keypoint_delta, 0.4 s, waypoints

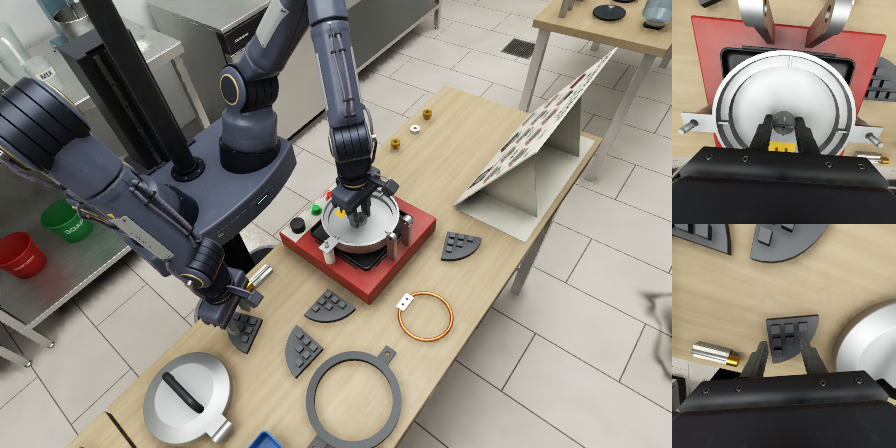R -308 808 403, 1 100 0, -32 0 -95, 46. L -35 752 613, 0 100 0, -67 0 -75, 32. Base. Camera 1692, -9 78 62, 99 12 0

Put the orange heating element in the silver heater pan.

R500500500500500500500500500 L500496500492500491508500509 B501500500
